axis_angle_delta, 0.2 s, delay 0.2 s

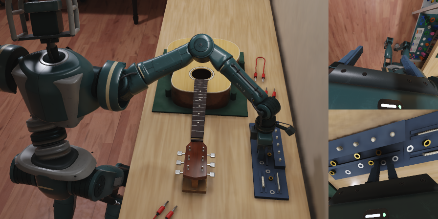R 60 -736 27, -1 0 -100, -99 -17 1, 21. L 308 281 344, 0 0 -100, 0 -100 0, 110. Base. Camera -1027 -720 1119, 73 23 -65, 28 -96 -2

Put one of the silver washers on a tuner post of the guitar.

right position: 0.0 0.0 -0.4; rotation: -0.89 0.35 0.28 0.1
left position: 0.0 0.0 0.0
base: 0.0 0.0 0.0
